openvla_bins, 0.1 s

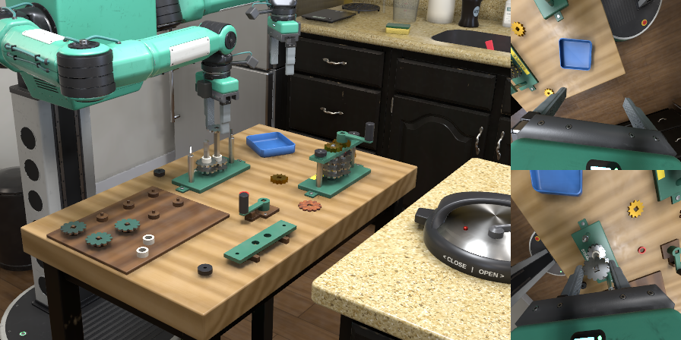R -90 -106 1686, -1 92 40, 62 32 -72, 49. L 70 -280 1898, -1 92 38, -31 -37 88, 110. Base. Camera 699, 1 -92 -40

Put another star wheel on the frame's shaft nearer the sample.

127 133 130 128 127 127 96 128 128 128 128 128 128 255 128 128 128
